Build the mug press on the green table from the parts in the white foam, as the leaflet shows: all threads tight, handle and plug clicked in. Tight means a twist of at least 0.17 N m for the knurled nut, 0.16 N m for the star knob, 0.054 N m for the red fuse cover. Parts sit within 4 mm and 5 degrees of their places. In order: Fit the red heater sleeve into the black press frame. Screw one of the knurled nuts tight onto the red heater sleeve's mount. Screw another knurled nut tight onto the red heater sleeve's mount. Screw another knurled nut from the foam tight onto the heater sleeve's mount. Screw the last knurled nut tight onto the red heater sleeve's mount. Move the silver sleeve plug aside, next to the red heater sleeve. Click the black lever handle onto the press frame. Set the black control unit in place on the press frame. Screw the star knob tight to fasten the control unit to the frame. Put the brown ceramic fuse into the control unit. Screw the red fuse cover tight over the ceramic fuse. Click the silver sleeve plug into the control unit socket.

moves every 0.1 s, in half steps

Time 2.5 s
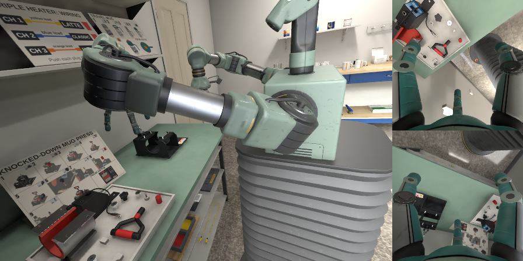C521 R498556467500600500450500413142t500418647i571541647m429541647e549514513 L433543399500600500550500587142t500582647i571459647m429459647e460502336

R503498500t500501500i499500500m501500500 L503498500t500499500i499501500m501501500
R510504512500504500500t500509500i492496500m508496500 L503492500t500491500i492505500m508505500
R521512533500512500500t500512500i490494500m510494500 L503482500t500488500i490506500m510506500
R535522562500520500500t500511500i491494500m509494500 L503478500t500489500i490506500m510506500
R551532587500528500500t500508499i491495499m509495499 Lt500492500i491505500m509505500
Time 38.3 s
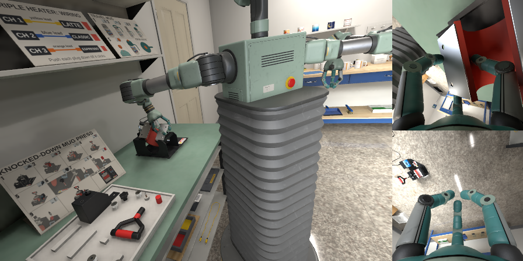C521 R686566519500600500466500594014t500485647i513508646m487507646e697513450 L433598511539591484416542535060t500538646i533481646m467481646e422524455

hold
hold
hold
hold
hold
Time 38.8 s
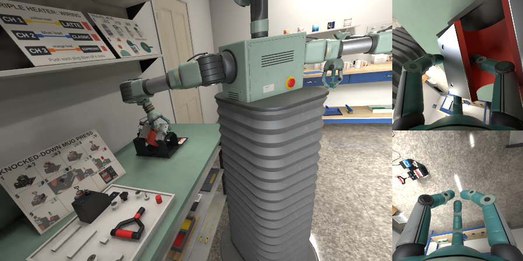C521 R686566519500600500466500594014t500485647i513508646m487507646e697513450 L433598511539591484416542535060t500538646i533481646m467481646e422524455

hold
hold
hold
hold
hold
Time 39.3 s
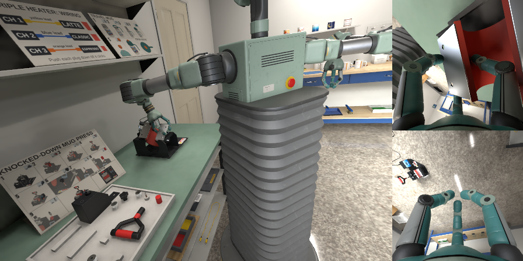C521 R686566519500600500466500594014t500485647i513508646m487507646e697513450 L433598511539591484416542535060t500538646i533481646m467481646e422524455

hold
hold
hold
hold
hold
L501498499501500501500
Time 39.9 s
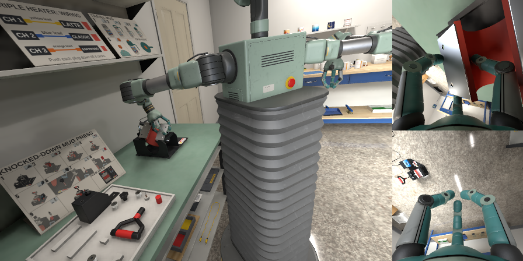C521 R686566519500600500466500594014t500485647i513508646m487507646e697513450 L433598511539591484416542535060t500538646i533481646m467481646e422524455

L504500498t500503500i502499500m498498500
L506500497t500509500i507496500m492495500
L507498495502500504500t500513500i511494500m488493500
L507498495t500512500i510494500m489494500
L507496495503500506500t500510500i507496500
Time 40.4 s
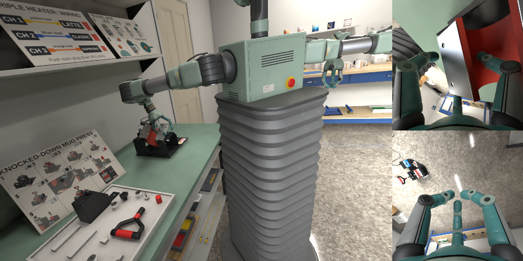C521 R686566519500600500466500594014t500485647i513508646m487507646e697513450 L435598511537592484415540535084t500550647i543475646m457475646e422524454

L507496495503500506500t500507500
L507496495t500504500
L504496496502500504500t500499500
hold
Lt500497500
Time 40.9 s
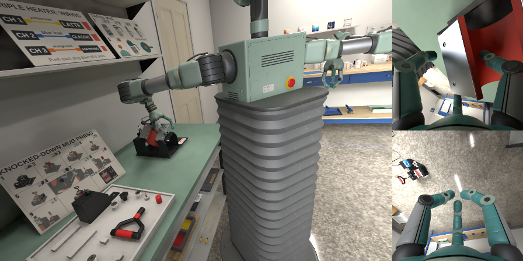C521 R686566519500600500466500594014t500485647i513508646m487507646e697513450 L435598511534593486414537536089t500554647i545474646m455474646e421523452

hold
hold
L500496494507500498500
L500496492515500498500
L498494487521498498500
L498494487524498497500
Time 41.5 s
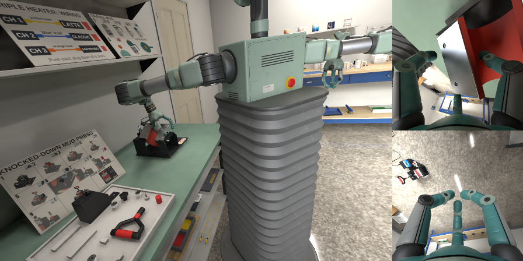C521 R686566519500600500466500594014t500485647i513508646m487507646e697513450 L435598510535594494414534538088t500552647i545474646m455474646e420523447

L498494490522500496500
L498494493522502493500
L498494496521502492500
L498494493521502492500
L497494492522502493500
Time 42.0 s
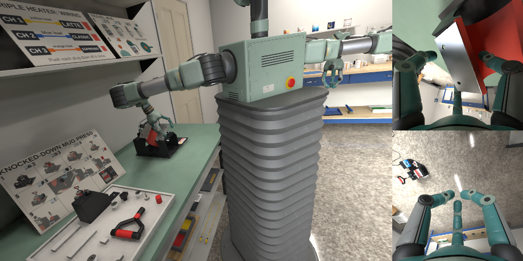C521 R686566519500600500466500594014t500485647i513508646m487507646e697513450 L435597509539592508416532544088t500552647i545474646m455474646e418525438

L497494489522504493500
L497494486522504493500
L497496486522504493500
L497496486522502493500
L498496487522500493500
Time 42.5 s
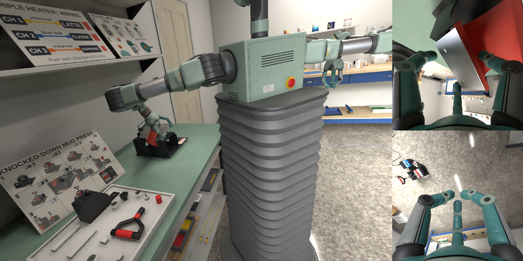C521 R686566519500600500466500594014t500485647i513508646m487507646e697513450 L435596508543588520419529551088t500552647i545474646m455474646e418525429

L497496489522496493500
L498496490522494493500
L498496490522492493500
L498496490521490495500
hold
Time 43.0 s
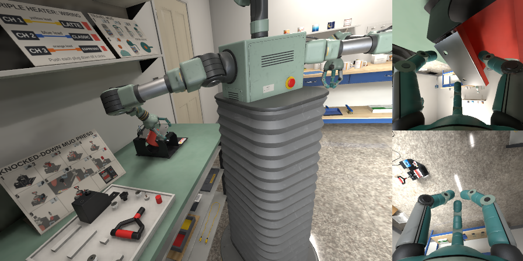C521 R686566519500600500466500594014t500485647i513508646m487507646e697513450 L434596506546581537418524551088t500552647i545474646m455474646e418526420

L498498496507496498500
hold
hold
hold
hold
Lt500492500i493504500m508504500
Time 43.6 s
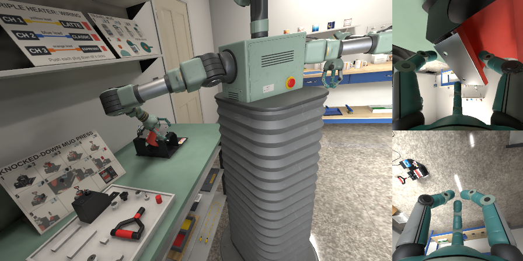C521 R686566519500600500466500594014t500485647i513508646m487507646e697513450 L434596506546580539417523551088t500552647i545474646m455474646e418526418

Lt500488500i489506500m511506500
Lt500488500
Lt500497500i495503500m505503500
Lt500487497i485509496m515509496
Lt500475492i471517488m529518488
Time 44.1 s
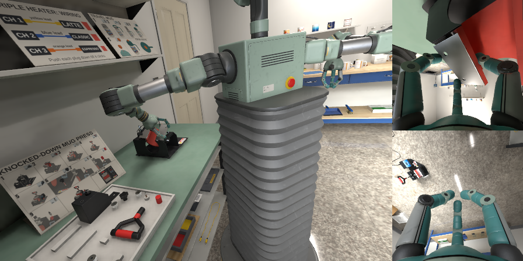C521 R686566519500600500466500594014t500485647i513508646m487507646e697513450 L434596506546580538417523551067t500544647i535479646m465479646e418526418

Lt500469489i465521483m535521483
Lt500475492i477517489m523517489
L501488499497500500500t500475493i486516493m514516493
L501476501489500503500t500482496i499512498m502512498
L500466506480500504500t500486498i504509501m497509500
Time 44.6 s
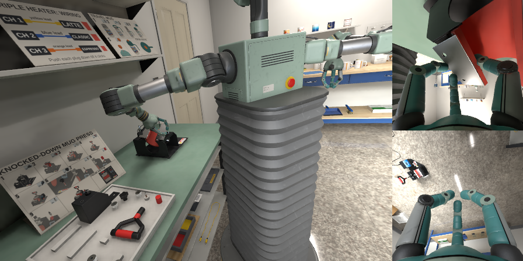C521 R686566519500600500466500594014t500485647i513508646m487507646e697513450 L434595506547581536418525551045t500541646i515479642m484480643e418526419

L500458508478500504500t500489499i508507502m493507501
L502458510476502505500t500491499i510506503m490505502
L502456510476502505500t500492499i512505503m489504502
L502458510473502506500t500493499i511504502m492503501e498476550
L499462510471502506500t500494499i509503501m494502501
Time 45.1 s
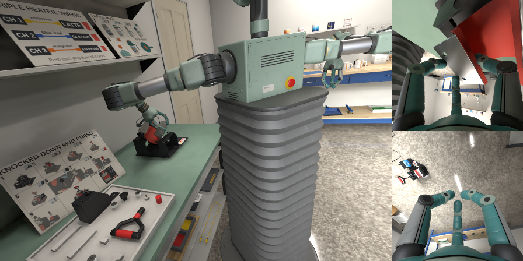C521 R686566519500600500466500594014t500485647i513508646m487507646e697513450 L434588508545587520417532546054t500542647i523480645m474481645e417522428

L499466510471502506500t500494499i507502501m495501501
L499470510469502507500t500495499i506502501m496501501
L502470510469502507500t500494499
L502470510468504506500t500493499i501504500m500503500
L502468510468504506500t500490498i498506499m503505498
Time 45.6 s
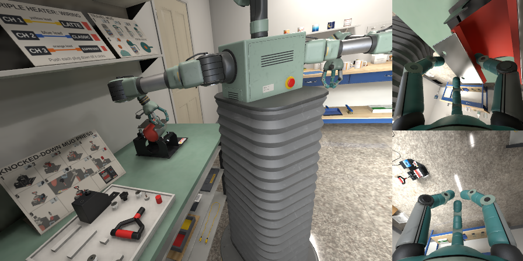C521 R686566519500600500466500594014t500485647i513508646m487507646e697513450 L434582510542591499417539539060t500543647i529479646m471480646e418518441

L502470510468502506500t500489498i496506499m504506498
L502474507475502507500
Lm505506499
L500490500494500503500m504506499
Lm504505499
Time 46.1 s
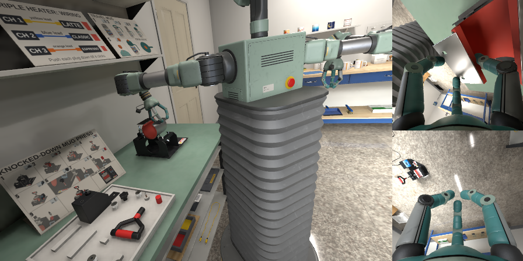C521 R686566519500600500466500594014t500485647i513508646m487507646e697513449 L434578511540590483416543533059t500543647i529480646m471480646e420514452

Lt500490498i497505499m503505499
Lt500491498i498505499m502505499
Li499504499m502504499
L499504501m501504499
L496516502504502501500m502504499
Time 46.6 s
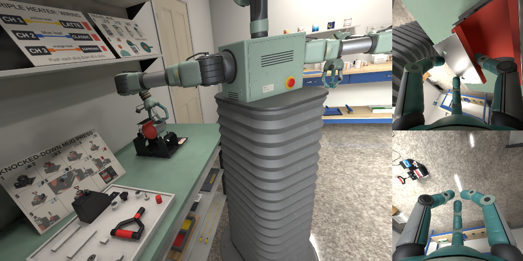C521 R686566519500600500466500594014t500485647i513508646m487507646e697513450 L434578511540590483416543533059t500543647i529480646m471480646e420514452

L496534502i498505499m502505499
L497548500t500490498i497505499m503505499
L500556497
L500558497i497506499
L500554497
